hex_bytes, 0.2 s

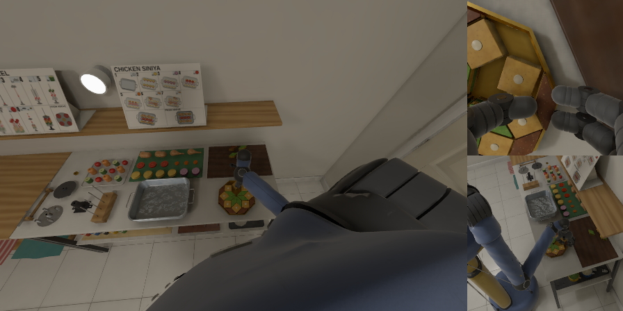R 52 907 501, 0 100 -1, 45 1 89, 15, tips 0 -21 159, 15 16 160, -15 18 160. Base. Head -29 52. Camera 949, 0 79 62, 100 0 0

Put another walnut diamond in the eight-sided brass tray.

7FA7FA83D800800800FF6800800800800800800800800800800800800800800
